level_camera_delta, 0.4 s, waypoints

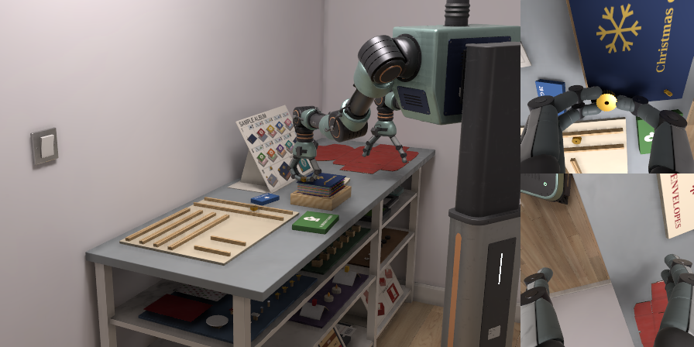R 476 622 2507, 3 100 2, -74 1 67, 126, tips 0 -86 139, 12 85 140, -12 85 140. L 154 657 2297, 0 100 0, 79 0 -61, 15, tips 0 18 129, 12 -15 130, -12 -14 130. Base. Camera 741, 0 26 96, 100 0 0

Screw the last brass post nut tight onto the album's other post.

R500500500500500500499t500500500i500500500m500500500 L500499500500604500485t500495497i500505498m500505498 B500500500
